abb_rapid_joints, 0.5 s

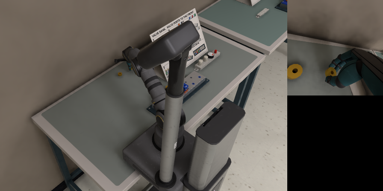R joints 13 57 -18 68 -9 24 40, 603 -282 34, 0 0 -100, 63 -78 0, 18, tips 12 24 105, 21 54 106, 5 55 105. Torso joints 585. Base. Camera -400 639 1173, 49 -50 -71, -72 -69 0
MoveAbsJ [13.5,56.8,-17.6,68.4,-9.5,24.1,39.6], vmax, fine, tool0;
g_MoveTo 17.9;
Set_thumb [12.3,23.8,104.6];
Set_index [21.1,54.0,105.9];
Set_middle [5.4,54.6,105.3];
Set_torso [585.2];
Set_base [0.0,0.0,0.0];

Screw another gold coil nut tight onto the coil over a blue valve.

MoveAbsJ [59.9,32.4,25.5,94.9,1.6,21.0,-24.7], vmax, fine, tool0;
g_MoveTo 3.0;
Set_thumb [14.3,42.8,97.5];
Set_index [18.1,42.9,101.9];
Set_middle [5.4,46.5,102.3];
